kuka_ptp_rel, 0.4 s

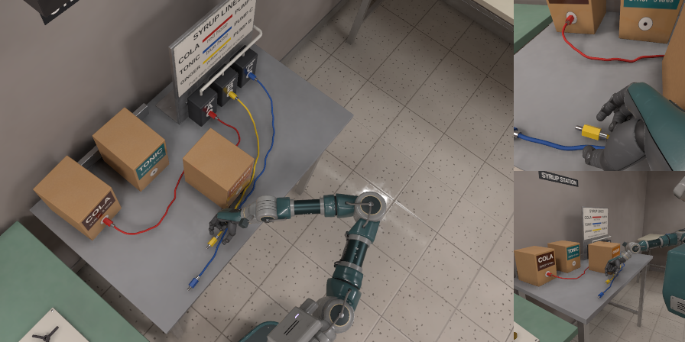R joints 102 65 -111 117 -84 33 -130, 491 -89 53, -21 58 -78, 97 22 -10, 24, tips 15 20 124, 15 74 125, 6 44 74, -10 40 66, -21 39 60. Torso joints 603. Base. Camera 144 218 1665, 26 -32 -91, -64 -77 9

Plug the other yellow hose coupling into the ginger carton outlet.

PTP_REL {A1 -0.66, A2 -0.44, A3 -0.08, A4 -0.56, A5 -0.23, A6 -0.54, A7 -0.20}
GRIP(19.4)
SET_thumb({thumb_x 0.0, thumb_y 4.3, thumb_z -0.2})
SET_index({index_x 0.1, index_y -4.5, index_z 0.0})
